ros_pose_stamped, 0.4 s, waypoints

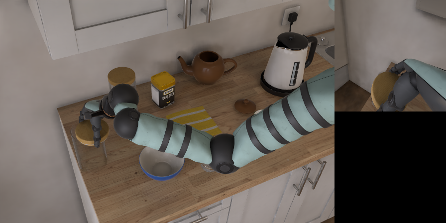R 444 469 206, 0 27 -96, 100 7 3, 93, tips 16 -8 124, 25 99 126, 5 101 125, -15 96 122, -37 90 109. Base. Camera -366 592 1042, 66 -30 -69, -42 -91 0
pose: {position: {x: 0.4444, y: 0.4691, z: 0.2065}, orientation: {x: -0.674, y: -0.726, z: -0.103, w: 0.092}}
gripper: {position: 0.0926}
thumb: {thumb_x: 0.0157, thumb_y: -0.0076, thumb_z: 0.1243}
index: {index_x: 0.0253, index_y: 0.0991, index_z: 0.1258}
middle: {middle_x: 0.0050, middle_y: 0.1009, middle_z: 0.1254}
ring: {ring_x: -0.0152, ring_y: 0.0960, ring_z: 0.1222}
little: {little_x: -0.0371, little_y: 0.0901, little_z: 0.1086}
base: {forward: 0.0000, left: 0.0000, turn_left: 0.000}

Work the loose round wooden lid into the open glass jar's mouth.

pose: {position: {x: 0.4931, y: 0.4779, z: 0.1989}, orientation: {x: -0.700, y: -0.700, z: -0.109, w: 0.087}}
gripper: {position: 0.0779}
thumb: {thumb_x: 0.0179, thumb_y: 0.0372, thumb_z: 0.1253}
index: {index_x: 0.0243, index_y: 0.0750, index_z: 0.1278}
middle: {middle_x: 0.0050, middle_y: 0.0837, middle_z: 0.1251}
ring: {ring_x: -0.0143, ring_y: 0.0895, ring_z: 0.1225}
little: {little_x: -0.0374, little_y: 0.0934, little_z: 0.1072}
base: {forward: 0.0000, left: -0.0001, turn_left: 0.000}
